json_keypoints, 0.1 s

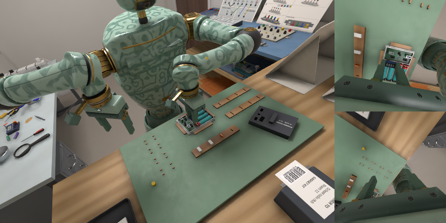R 427 -278 181, -1 0 -100, -71 -70 1, 78. L 451 -24 77, 0 0 -100, -100 1 0, 27. Base. Camera 822 -239 533, -69 23 -68, 48 86 -20
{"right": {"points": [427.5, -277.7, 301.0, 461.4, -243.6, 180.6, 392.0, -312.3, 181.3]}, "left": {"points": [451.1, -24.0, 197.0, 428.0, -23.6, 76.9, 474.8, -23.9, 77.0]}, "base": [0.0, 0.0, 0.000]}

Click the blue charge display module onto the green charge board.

{"right": {"points": [427.8, -277.2, 300.7, 461.6, -243.2, 180.4, 392.2, -311.9, 181.1]}, "left": {"points": [444.9, -28.9, 179.3, 435.0, -29.2, 59.3, 455.2, -29.3, 59.4]}}
